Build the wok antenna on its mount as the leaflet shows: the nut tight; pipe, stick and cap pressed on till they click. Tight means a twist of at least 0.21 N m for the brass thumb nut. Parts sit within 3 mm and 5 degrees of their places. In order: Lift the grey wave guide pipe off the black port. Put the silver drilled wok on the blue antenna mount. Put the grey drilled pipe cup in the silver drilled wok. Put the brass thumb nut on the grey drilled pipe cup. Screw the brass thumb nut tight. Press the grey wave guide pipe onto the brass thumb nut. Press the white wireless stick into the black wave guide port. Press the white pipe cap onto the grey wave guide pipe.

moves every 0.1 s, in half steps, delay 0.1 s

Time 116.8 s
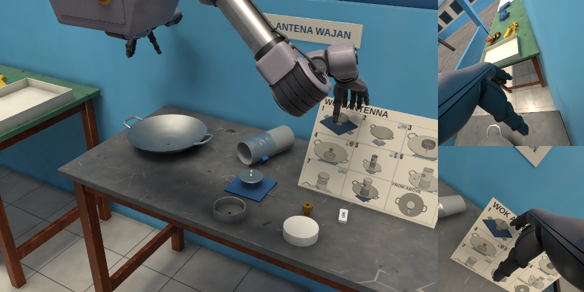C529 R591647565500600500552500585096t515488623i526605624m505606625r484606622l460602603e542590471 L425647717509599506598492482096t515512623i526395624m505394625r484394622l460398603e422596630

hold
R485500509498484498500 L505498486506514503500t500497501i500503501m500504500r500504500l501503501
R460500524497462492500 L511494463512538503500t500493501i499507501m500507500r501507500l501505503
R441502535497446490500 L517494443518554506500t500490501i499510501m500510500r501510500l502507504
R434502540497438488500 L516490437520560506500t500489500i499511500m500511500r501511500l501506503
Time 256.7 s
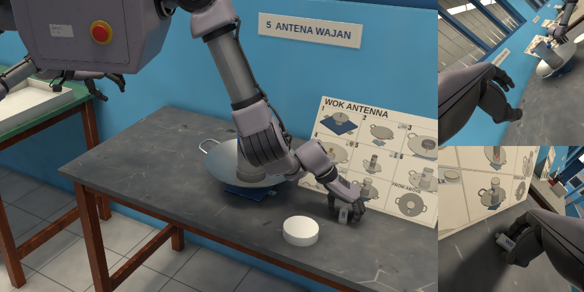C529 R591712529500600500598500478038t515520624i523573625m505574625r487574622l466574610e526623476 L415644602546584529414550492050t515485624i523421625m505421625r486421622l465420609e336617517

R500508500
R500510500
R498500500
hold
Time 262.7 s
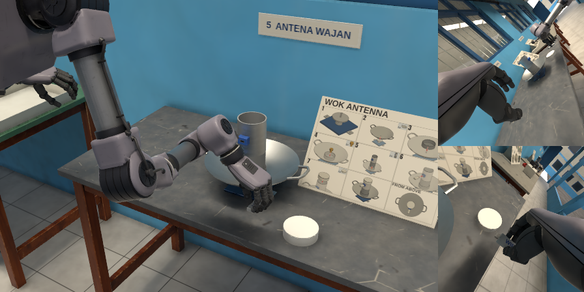C529 R523682510500600500590500456017t515531624i522564625m505563625r488561622l470558610e454628452 L380644591551584518414550511050t515485624i523421625m505421625r486421622l465420609e284617524

R460454587
R460452587
R460454585
R462454585
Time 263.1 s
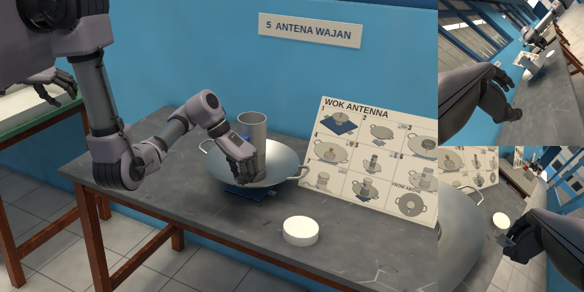C529 R514672528500600500590500456017t515531624i522564625m505563625r488561622l470558610e446633471 L380644591551584518414550511050t515485624i523421625m505421625r486421622l465420609e284617524

R468456589
R480462589
R499476574t506545474
R515492552
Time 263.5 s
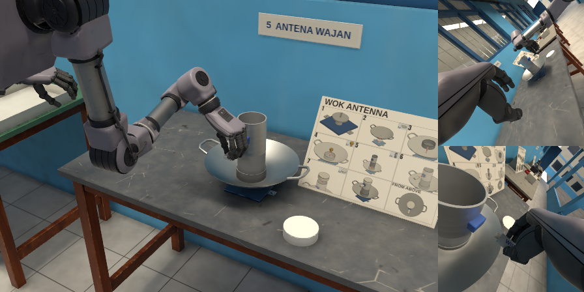C529 R510664545500600500590500456017t515531624i522564625m505563625r488561622l470558610e441632490 L380644591551584518414550511050t515485624i523421625m505421625r486421622l465420609e284617524

R516500528
R507500513
hold
hold
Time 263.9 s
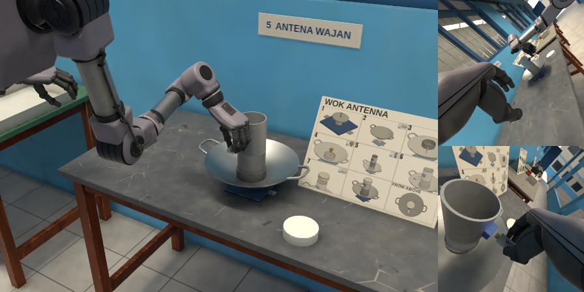C529 R512664549500600500590500456017t515531624i522564625m505563625r488561622l470558610e443632494 L380644591551584518414550511050t515485624i523421625m505421625r486421622l465420609e284617524

hold
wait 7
R502500502
R502500504
R503500506500498498500
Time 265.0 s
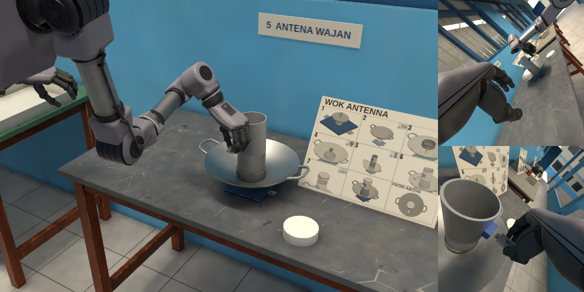C529 R512664549500600500590500456017t515531624i522564625m505563625r488561622l470558610e443631494 L380644591551584518414550511050t515485624i523421625m505421625r486421622l465420609e284617524

hold
R504500504
R503498506
R505498509
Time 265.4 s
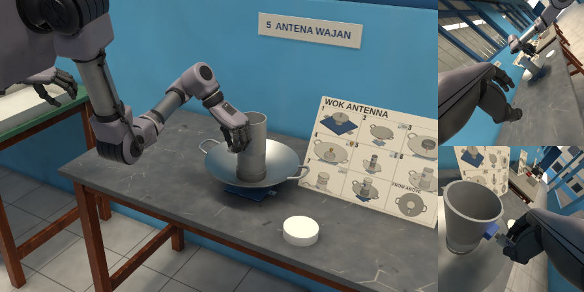C529 R513664550501600500590499457017t515531624i522564625m505563625r488561622l470558610e444631495 L380644591551584518414550511050t515485624i523421625m505421625r486421622l465420609e284617524

R503500508
R505500509
R507500511
R507498511
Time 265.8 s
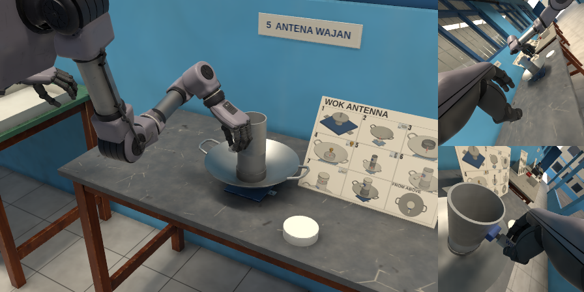C529 R514664551501600500590499457017t514531624i522564625m505563625r488561622l470558610e444631496 L380644590551584518414550511050t515485624i523421625m505421625r486421622l465420609e284617524

R507498513r501489495
R507498513
R502498502500500500500
R500498502
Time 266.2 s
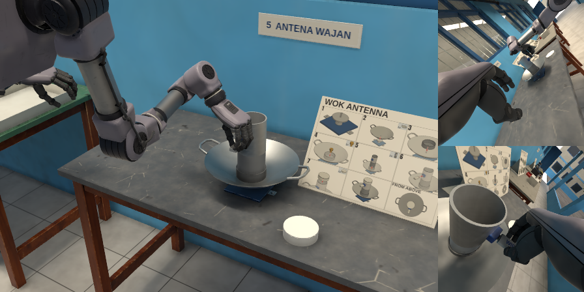C529 R514665551501600499590499457017t513531624i522563625m505563625r488562622l470558610e445631497 L380644590551584518414550511050t515485624i523421625m505421625r486421622l465420609e284617524

Rr501490496
hold
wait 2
R502500502502500500500
R502500504
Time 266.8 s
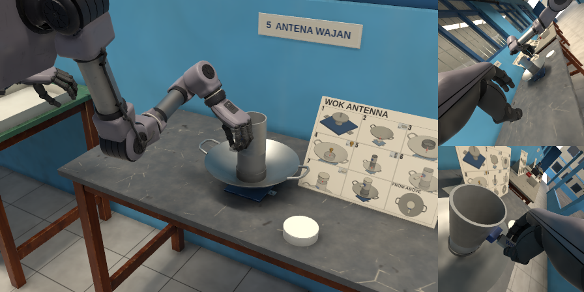C529 R514664551501600499590499457017t513531624i522563625m505563625r488562622l470558610e445631497 L380644590551584518414550511050t515485624i523421625m505421625r486421622l465420609e284617524

R505500509
R507498513t509546474
R507498515
R508498517
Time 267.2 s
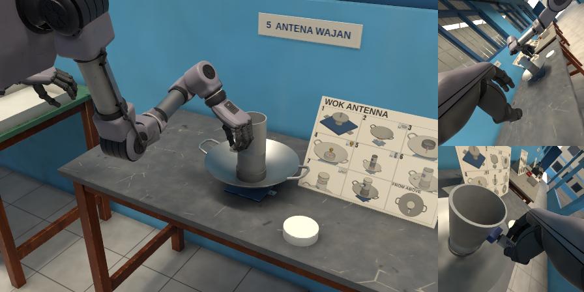C529 R514665552500600499590500456017t513531624i522563625m505563625r488562622l470558610e445630497 L380644590551584518414550511050t515485624i523421625m505421625r486421622l465420609e284617524

R510498519
R512496521
R510498519t509547472i498473488r501493498
R502498504
